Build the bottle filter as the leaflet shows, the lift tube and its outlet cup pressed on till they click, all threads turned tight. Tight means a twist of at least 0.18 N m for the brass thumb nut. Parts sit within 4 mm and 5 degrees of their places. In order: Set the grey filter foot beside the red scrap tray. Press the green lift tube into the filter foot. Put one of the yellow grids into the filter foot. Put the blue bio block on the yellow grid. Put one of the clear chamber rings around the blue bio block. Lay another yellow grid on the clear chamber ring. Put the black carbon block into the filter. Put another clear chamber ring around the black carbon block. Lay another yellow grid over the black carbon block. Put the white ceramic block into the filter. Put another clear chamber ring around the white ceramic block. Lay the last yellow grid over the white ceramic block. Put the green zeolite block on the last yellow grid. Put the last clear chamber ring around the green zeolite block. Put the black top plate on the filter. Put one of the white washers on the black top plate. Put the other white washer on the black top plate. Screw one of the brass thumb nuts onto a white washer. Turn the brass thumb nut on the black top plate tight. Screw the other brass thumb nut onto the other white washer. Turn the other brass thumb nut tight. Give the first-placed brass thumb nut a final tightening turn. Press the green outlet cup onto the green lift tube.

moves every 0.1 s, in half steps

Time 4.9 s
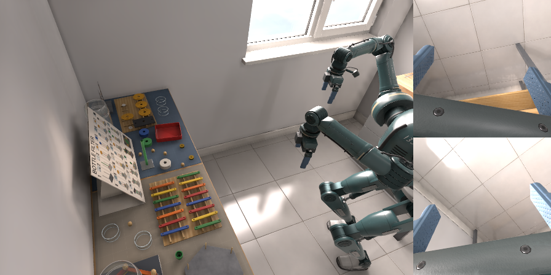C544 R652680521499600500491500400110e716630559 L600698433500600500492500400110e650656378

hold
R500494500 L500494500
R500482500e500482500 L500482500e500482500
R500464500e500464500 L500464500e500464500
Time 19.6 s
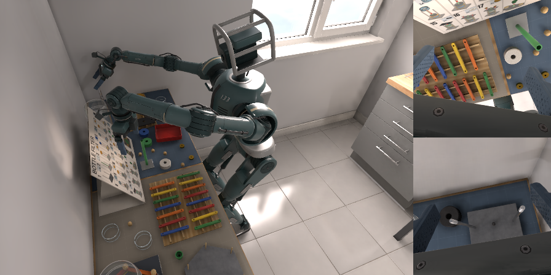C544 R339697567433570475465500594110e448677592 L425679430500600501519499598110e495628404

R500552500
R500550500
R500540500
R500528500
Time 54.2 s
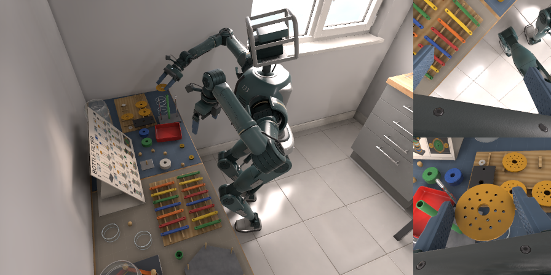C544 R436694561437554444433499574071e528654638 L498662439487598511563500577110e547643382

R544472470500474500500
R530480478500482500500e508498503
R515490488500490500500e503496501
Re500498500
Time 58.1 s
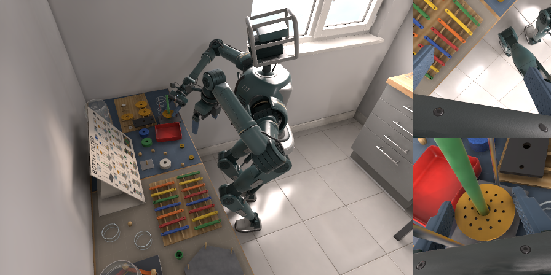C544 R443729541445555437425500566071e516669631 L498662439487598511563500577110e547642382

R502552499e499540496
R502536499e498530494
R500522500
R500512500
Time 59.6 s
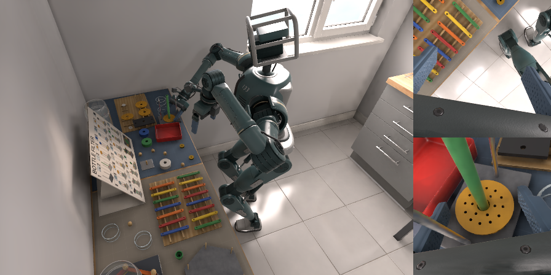C544 R445735543444554437425500566082e517675632 L497663441486598512563500577099e546642382

R539462545 L447536545507500506500
R547448555 L436546555507500508500
R551438559501500497500 L428548563508500510500
R553428554508502493500e582448534 L424550564509500512500e449478529
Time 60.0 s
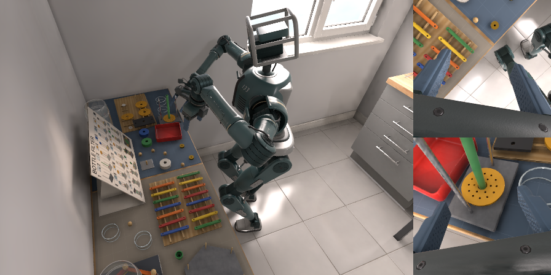C544 R454725554444555438425500566082e530664639 L484672452481597516563499577073e538638386

R554422543514504486500e587486530 L424550564509500512500e447478534
R557422536519504477500e576506524 L424550564509500512500
R556418534523504476500e558504516 L422552565509500512500
R554416535523504476500 L422552565509498512500
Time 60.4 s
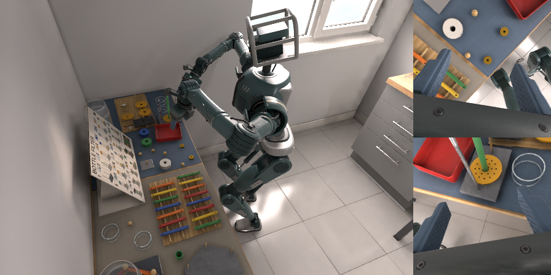C544 R466708562450569447428500569082e546663644 L468682465474594522563499577073e526635393

R554416535523504476500 L424550564508498510500
R555414536523504476500 L424548564508500510500
R555414536523504476500 L422550565509500512500
R555414536525506475500 L422550565509500512500
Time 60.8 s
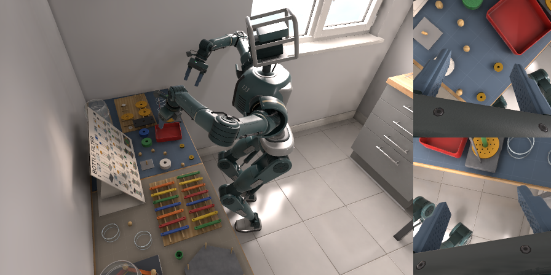C544 R478691570461583461430501572082e550661645 L452693479468591527563499578073e512636403

R554414535525506475500 L424548564509500512500
R555410536525506475500 L422550565509500512500e443518559
R555412536523504476500 L424550564509500512500
R552416535522504479500e489448487 L422550565507498512500
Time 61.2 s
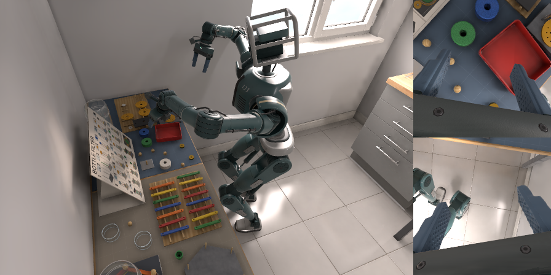C544 R490673577475594477433500575082e546653643 L437703492462587532563499577073e500640415

R544428530519504482500 L424548564507498512500
R532444522516504485500 L422548565509500512500
R520466514511502489500 L423548562508500510500
R509484507 L430548557508500510500
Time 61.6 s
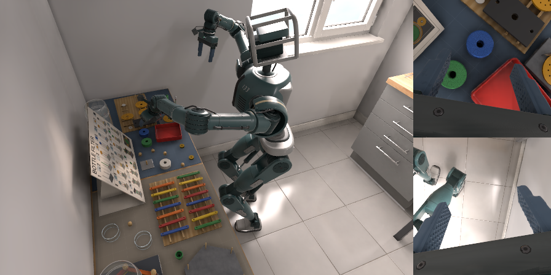C544 R497662582484598488435499576082e545645641 L421714505456582536563499578073e490649429

R503494503 L441546551506500510500
L461538532
L480528514
L491514504503498501500
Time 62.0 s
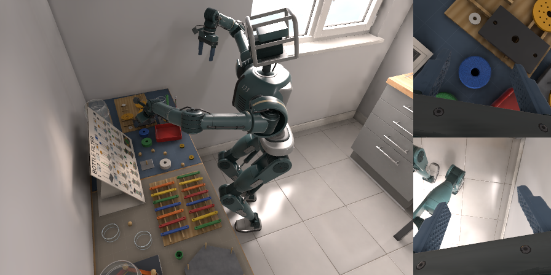C544 R497661582485598488435499576082e545645641 L412722513453579538563500578073e486657438

hold
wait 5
L499500498
hold
hold
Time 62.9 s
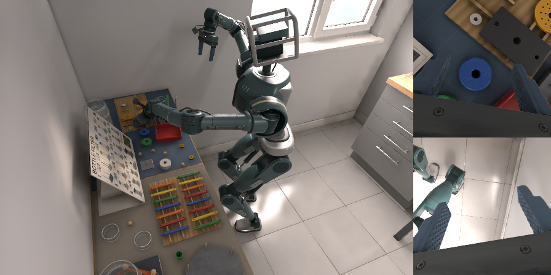C544 R497661582485598488435499576082e545645641 L412723513452579539562499578073e486658438

hold
L500510500
L500522500
L498542501498502501500
L498556501
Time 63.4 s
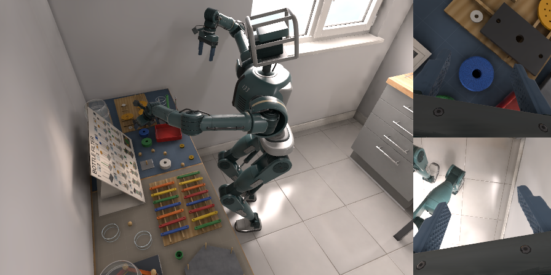C544 R497661582485598488435499576082e545645641 L412727513452579539563500578073e486660439

L500560500
L500554500
L500542500
L500528500
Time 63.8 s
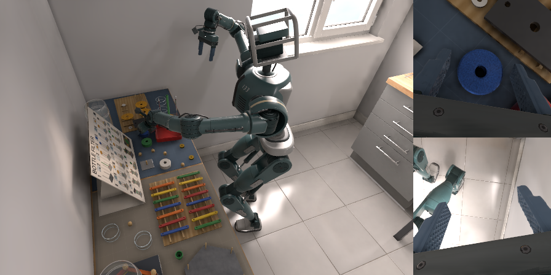C544 R497661582485598488435499576082e545645641 L412738513452579539563500578073e485666441

L500514500
hold
hold
L500500500501500502477
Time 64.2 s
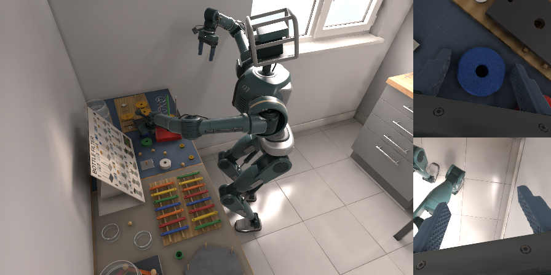C544 R497661582485598488435499576082e545645641 L412740513452579539563500578073e485668442

hold
L500500500500500500500
L500498500
hold
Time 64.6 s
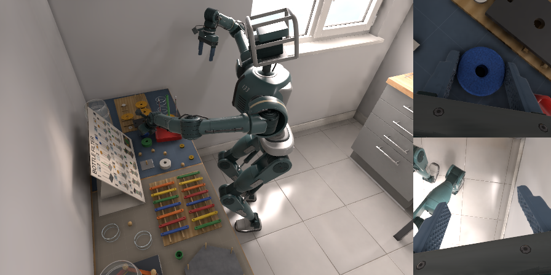C544 R497661582485598488435499576082e545645641 L412740513452579539563500578055e485668441

hold
L500500500500500500495
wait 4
Re500500500 L500488500e500486500
L503472501
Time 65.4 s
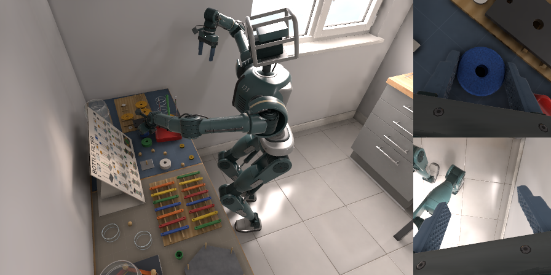C544 R497661582485598488435499576082e545645641 L412739513452579539563500578054e485667442

L514450509500508500500
L529434519500516500500
L543420528500526500500
L552416535500530500500
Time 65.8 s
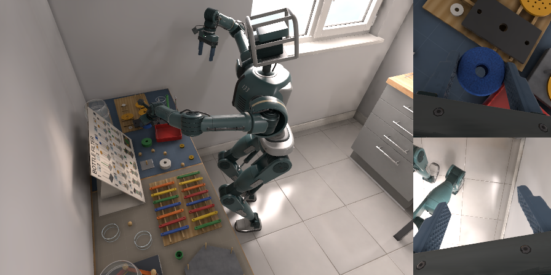C544 R497661582485598488435499576082e545645641 L418724517457579545573501568054e486659438

L558414538500532500500
L560414537499534498500
L560414537499534498500
L557414536502532499500
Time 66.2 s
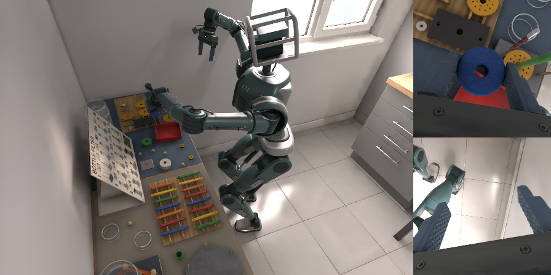C544 R497661582485598488435499576082e545645641 L431706525469579553587501549054e488653434

L554418535502530499500
L548430530500528500500
L537448522500522500500
L523468515500514500500
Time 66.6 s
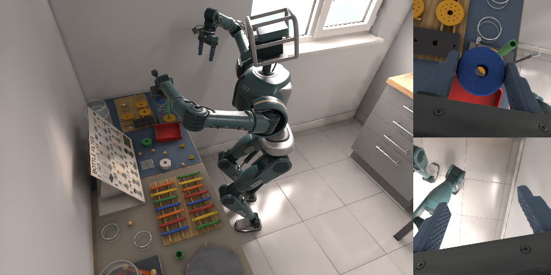C544 R497661582485598488435499576082e545645641 L440693530479578558594501533054e489648434

L509486507
L503496503
hold
hold
L500500506
